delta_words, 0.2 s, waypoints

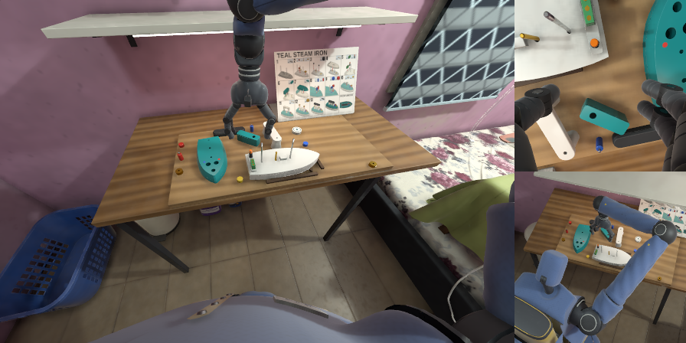R -28 362 508, -3 100 -6, -100 -3 9, 103, tips 0 -64 176, 15 62 178, -15 62 178. Base. Head 3 48. Camera 480, 0 75 67, 100 0 0

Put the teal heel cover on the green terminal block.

R left 3 up 3 away 31 tipaway 2 cw 10 tipright 1 open 1t500500500i500501500m500501500 B500500500 E500500
